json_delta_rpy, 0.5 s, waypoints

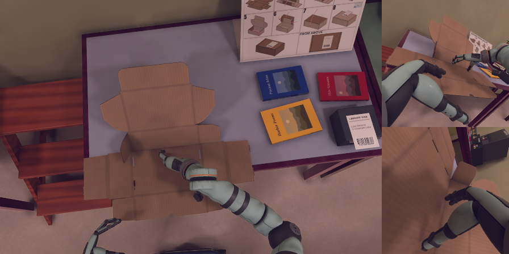R 550 -9 28, 47 -10 -88, 30 95 5, 81, tips 14 -10 103, 20 89 104, 3 90 105. L 310 174 67, 12 -95 -30, -99 -13 0, 81, tips 13 10 103, 18 -88 105, 4 -89 105. Base. Camera 310 -72 1084, 31 1 -95, -6 -100 -3

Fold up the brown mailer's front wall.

{"right": {"position": {"x": 3.8, "y": 5.1, "z": -2.8}, "rotation": {"roll": 2.9, "pitch": 14.5, "yaw": -7.4}, "thumb": {"thumb_x": -0.4, "thumb_y": -0.5, "thumb_z": -0.1}, "index": {"index_x": -1.9, "index_y": 0.4, "index_z": -0.1}, "middle": {"middle_x": 0.0, "middle_y": -0.1, "middle_z": 0.1}}, "left": {"position": {"x": -22.1, "y": -75.4, "z": -79.3}, "rotation": {"roll": -14.3, "pitch": -1.7, "yaw": 4.9}, "thumb": {"thumb_x": 0.0, "thumb_y": 0.3, "thumb_z": 0.5}, "index": {"index_x": -0.3, "index_y": -1.5, "index_z": -0.7}, "middle": {"middle_x": 0.0, "middle_y": -0.1, "middle_z": -0.1}}, "base": {"forward": -0.1, "left": -0.1, "turn_left": 0.0}}
